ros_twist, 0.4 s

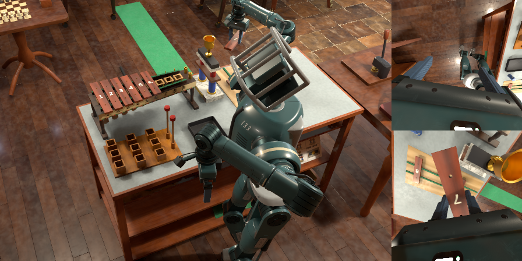R 26 -711 360, 1 1 -100, 84 -54 0, 39. L 292 297 508, 0 0 -100, 0 -100 0, 110. Base. Camera 419 1110 1577, -8 -70 -71, -100 9 2

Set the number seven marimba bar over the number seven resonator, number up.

right_twist: {linear: {x: 0.272, y: -0.016, z: 0.062}, angular: {x: 0.00, y: 0.01, z: 0.49}}
right_gripper: {position: 0.000}
left_twist: {linear: {x: 0.000, y: 0.000, z: 0.000}, angular: {x: 0.00, y: 0.00, z: 0.00}}
left_gripper: {position: 0.110}
cmd_vel: {linear: {x: 0.000, y: 0.000}, angular: {z: 0.000}}
